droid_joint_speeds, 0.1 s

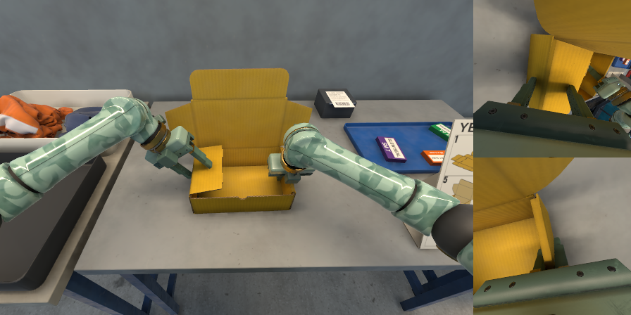R joints 58 28 -63 96 72 -103 86, 549 -136 22, 37 2 -93, 4 -100 0, 9. L joints 63 36 -59 91 111 -87 71, 521 102 88, 4 -57 -82, 2 -82 57, 61. Torso joints 339. Base. Head 0 46. Camera 146 0 517, 70 0 -72, 0 -100 0

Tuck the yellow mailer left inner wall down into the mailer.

[0.00, 0.00, 0.00, 0.00, 0.00, 0.00, 0.00, 0.93, 0.16, -0.10, -0.20, 0.05, -0.23, -0.17, 0.35, 0.44, 0.000, 0.000, 0.000, 0.00, 0.00, 0.00]
